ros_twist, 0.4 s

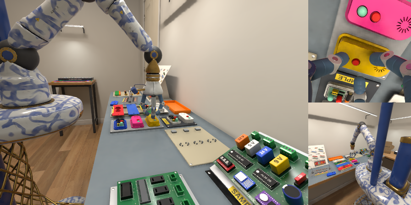R 537 -24 53, 1 0 -100, 14 99 0, 35, tips 0 -26 146, 21 12 147, -23 13 147. Base. Camera 401 -608 265, 23 94 -26, 97 -23 2

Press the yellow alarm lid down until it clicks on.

twist: {linear: {x: -0.001, y: 0.020, z: -0.001}, angular: {x: 0.00, y: 0.00, z: -0.29}}
gripper: {position: 0.020}
thumb: {thumb_x: 0.000, thumb_y: 0.016, thumb_z: 0.000}
index: {index_x: -0.014, index_y: -0.008, index_z: 0.000}
middle: {middle_x: 0.011, middle_y: -0.006, middle_z: 0.000}
cmd_vel: {linear: {x: 0.000, y: 0.000}, angular: {z: 0.000}}
